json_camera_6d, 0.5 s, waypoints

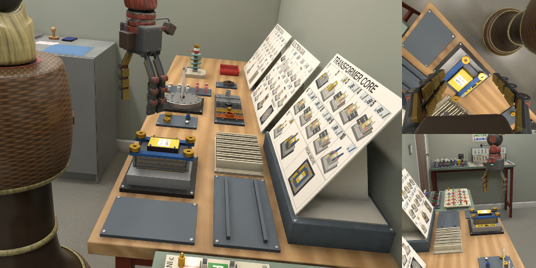R -145 -78 879, -8 91 41, -72 -34 61, 102. Base. Camera 498, 9 -91 -41
{"arm": {"position": [-0.145, -0.078, 0.879], "rotation": [-0.688, 0.242, -0.684, -0.721, -0.338, 0.606], "gripper": 0.102}, "base": [0.000, 0.000, 0.000]}

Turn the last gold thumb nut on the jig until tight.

{"arm": {"position": [-0.144, -0.077, 0.879], "rotation": [-0.689, 0.239, -0.685, -0.719, -0.345, 0.603], "gripper": 0.132}, "base": [0.000, 0.000, 0.000]}
